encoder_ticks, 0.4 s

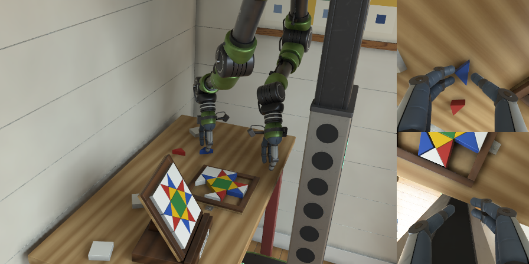R joints -88 -28 104 28 -44 135, 56 23 92, 0 0 -100, 47 -88 0, 29, tips 0 -24 146, 12 22 146, -12 23 146. L joints -53 22 41 -2 -99 -3, 334 -104 35, 4 -5 -100, -56 82 -7, 29, tips 0 23 145, 12 -23 147, -12 -22 147. Torso joints 841. Base. Camera -176 1320 846, 32 -84 -45, -93 -37 3
1052,1733,3231,2366,1547,3580,29,0,-24,146,12,22,146,-12,23,146,1450,2302,2513,2025,920,2019,29,0,23,145,12,-23,147,-12,-22,147,841,0,0,2048

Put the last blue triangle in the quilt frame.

1052,1733,3231,2366,1547,3580,29,0,-24,146,12,23,146,-12,23,146,1451,2333,2430,2025,973,2021,14,0,16,145,12,-14,147,-12,-13,147,841,0,0,2048
